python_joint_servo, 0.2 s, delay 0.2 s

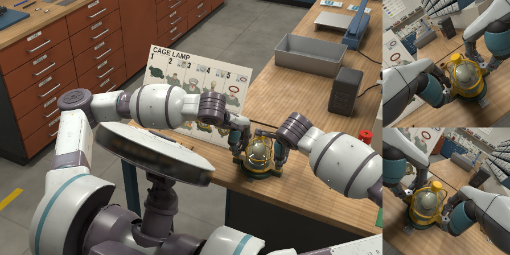R joints 128 54 -85 123 -116 75 -114, 705 -129 63, -1 7 -100, 99 13 0, 17, tips 22 39 153, 34 76 155, 9 77 154. L joints 123 41 -80 120 59 -82 72, 707 19 64, 0 -7 -100, -99 15 -1, 16, tips 21 -40 153, 34 -75 155, 9 -77 154. Torso joints 298. Base. Camera -391 -361 1021, 71 36 -60, 45 -89 -1
right.servo_j([2.227, 0.946, -1.480, 2.143, -2.029, 1.302, -1.996])
right.gripper.move(0.017)
right.move_thumb(0.022, 0.039, 0.153)
right.move_index(0.034, 0.076, 0.155)
right.move_middle(0.009, 0.077, 0.154)
left.servo_j([2.145, 0.708, -1.388, 2.098, 1.024, -1.440, 1.253])
left.gripper.move(0.016)
left.move_thumb(0.021, -0.040, 0.153)
left.move_index(0.034, -0.075, 0.155)
left.move_middle(0.009, -0.077, 0.154)
torso.move(0.298)
base.move(0.000, 0.000, 0.000)

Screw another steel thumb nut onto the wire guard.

right.servo_j([2.216, 0.947, -1.484, 2.146, -2.042, 1.295, -1.992])
right.gripper.move(0.001)
right.move_thumb(0.022, 0.043, 0.152)
right.move_index(0.033, 0.073, 0.154)
right.move_middle(0.009, 0.075, 0.153)
left.servo_j([2.136, 0.709, -1.392, 2.100, 1.012, -1.436, 1.256])
left.gripper.move(0.000)
left.move_thumb(0.022, -0.046, 0.152)
left.move_index(0.033, -0.072, 0.154)
left.move_middle(0.009, -0.074, 0.153)
